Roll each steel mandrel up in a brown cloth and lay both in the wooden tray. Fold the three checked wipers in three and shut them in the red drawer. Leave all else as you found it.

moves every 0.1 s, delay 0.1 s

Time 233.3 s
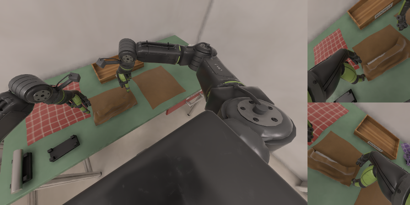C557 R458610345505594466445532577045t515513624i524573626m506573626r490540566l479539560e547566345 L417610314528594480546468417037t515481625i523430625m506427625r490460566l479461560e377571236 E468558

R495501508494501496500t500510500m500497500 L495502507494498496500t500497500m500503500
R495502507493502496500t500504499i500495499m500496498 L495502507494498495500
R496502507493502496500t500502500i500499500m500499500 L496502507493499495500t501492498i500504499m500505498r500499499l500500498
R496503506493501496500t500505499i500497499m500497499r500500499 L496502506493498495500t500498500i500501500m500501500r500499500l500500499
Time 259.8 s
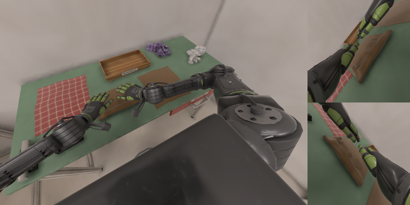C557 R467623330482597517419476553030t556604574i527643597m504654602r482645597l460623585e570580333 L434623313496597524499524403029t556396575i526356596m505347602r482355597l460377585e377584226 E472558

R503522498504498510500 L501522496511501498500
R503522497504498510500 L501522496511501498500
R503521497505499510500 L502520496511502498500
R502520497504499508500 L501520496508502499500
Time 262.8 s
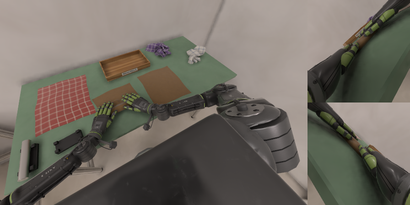C557 R468645329461589524425454547030t556604574i527643597m504654602r482645597l460623585e579595320 L435645312502588547497547412030t556396574i527355595m505347602r482355597l460377585e383597211 E472558

hold
Li500503504
L500501499i500502503
R501501500 Lt501500500
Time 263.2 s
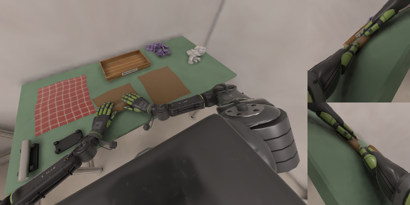C557 R468645329461589524425454547030t556603574i527643597m504654602r482645597l460623585e579595320 L435645312502588547497547412030t556396575i527355595m505347602r482355597l460377585e384597211 E472558

R501502500t499501501 Li500504504
R500501500 Lt499500500
Li500503503
hold
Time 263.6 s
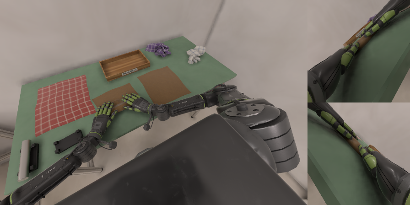C557 R468645329460588525425453546030t556604574i527644596m504654602r482645597l460623585e579595320 L435644312502588547497547412029t557397575i527357597m505347602r482355597l460377585e383597211 E472558

Rt498500501
hold
R502500497 L502501496
R503500494 L503501493i500501502
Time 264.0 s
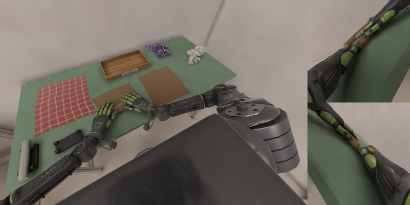C557 R468645329460588525425453546030t556604574i527644596m504654602r482645597l460623585e579595320 L435644312502588547497547412029t556396575i527357597m505347602r482355597l460377585e383597211 E472558

R504500492 L504501491
R505500492500500500500i501499501 L505502491
R505500492t501500500i501499502 L504503491
R504501491i501498503 L504503491i501503503
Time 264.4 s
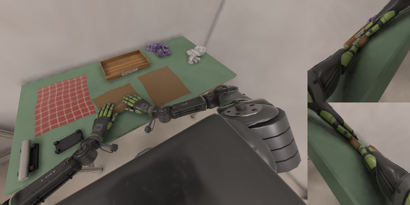C557 R470645326460588525425453547030t555604575i527645595m504654602r482645597l460623585e580595318 L437644309502588548497548412030t555396575i526355595m505347602r482355597l460377585e384597209 E472558

R504501491 L504503491
R504501492i500496505e501499500 L504503491i500505505
R503502494t501500499i500495506 L503502494i500505506
Li500505507
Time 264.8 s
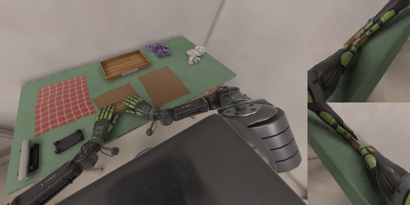C557 R471645323460588525425452547031t556604575i527646594m504654602r482645597l460623585e582596317 L438644305502588548497548412030t555396575i527355595m505347602r482355597l460377585e384598206 E472558

Rt499500500 Li500505507
Rt499500500i501494506 Li500507507
Ri501494507
R502502497 L501504496i500507507
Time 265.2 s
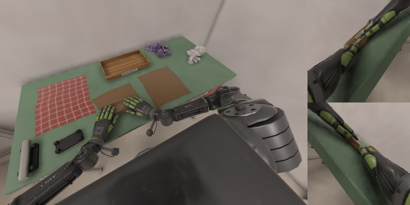C557 R471645323459588525425452547030t555604574i527644596m504654602r482645597l460623585e582595317 L439644305502588548497548412030t555396575i527356596m505347602r482355597l460377585e384598206 E472558

R503502494i501495506 L503503493
R504502492i501494507 L504503491
R504502492 L503503491
R504503492i500493507 L503503491
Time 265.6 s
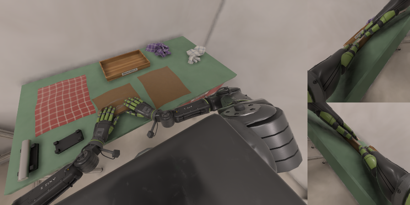C557 R472644321459588525426452547031t555604574i527645596m504654602r482645597l460623585e583596316 L440644303502588548497548412030t555396575i527356596m505347602r482355597l460377585e385598205 E472558

R504503492 L504502491
R505503492 L504502491i500507508
R505503492 L504503492
R503503494i501493508 L502503494
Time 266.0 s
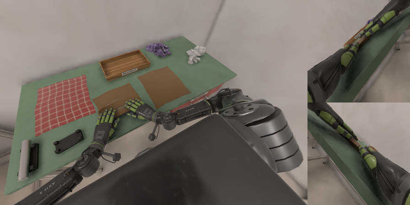C557 R474644317459588525426452547031t555604574i527645595m504654602r482645597l460623585e584596315 L441643300502588548497548412030t555396575i527355595m505347602r482355597l460377585e385598203 E472558

Ri501492509 L501503497498500500500i500508509
Le498498504
Li500509510
Ri501491510
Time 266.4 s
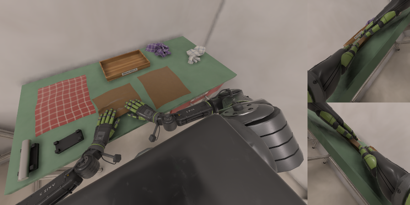C557 R474644316459588525426452547031t555604574i526645595m504654602r482645597l460623585e585596315 L442643299502588548497548412030t555396575i526355595m505347602r482355597l460377585e385598203 E472558

L500504498i501508509
R502503497i501490510 L501504496i501509509
R503503494 L503503493
R504503492 L504503492
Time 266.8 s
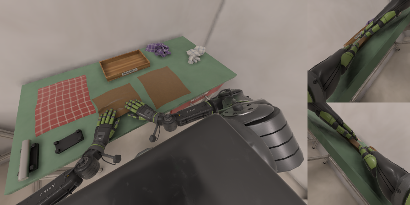C557 R475644316459587525426451547030t555604574i527644596m504654602r482645597l460623585e585596314 L442643299502587548497549413030t555396575i527356596m505347602r482355597l460377585e385598202 E472558

R505503492 L504504491
R505503492i501491510 L503503491i500509509
R504504492 L503503492
R504503492 L504503492i500509509
